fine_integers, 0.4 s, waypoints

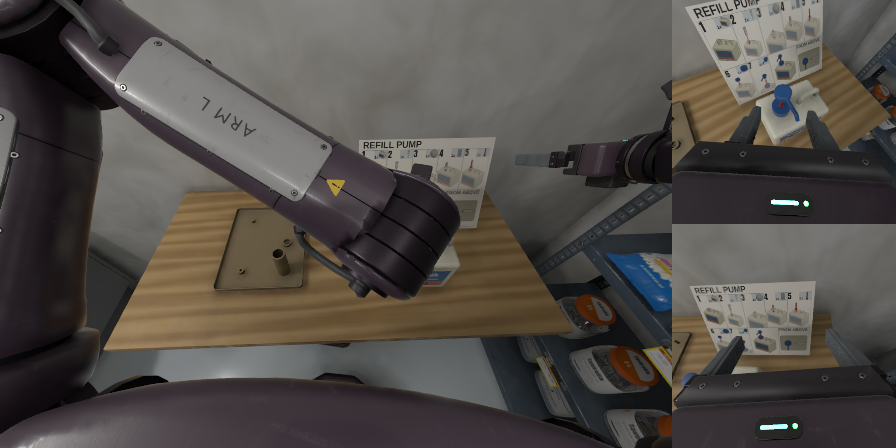R 545 -380 1242, 80 17 -57, 21 -98 0, 110. L 409 -112 1165, 68 -34 -65, -44 -90 0, 60. Base. Camera 130 4 1512, 62 6 -78, 9 -100 0
54491,-37982,124190,-26869,-2787,-14006,11000,40882,-11184,116541,26194,-6112,12086,6027,0,0,0

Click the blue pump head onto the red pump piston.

54515,-38013,124154,-26876,-2788,-13996,11000,40726,-11076,116668,26182,-6169,12088,6027,-4,-5,1
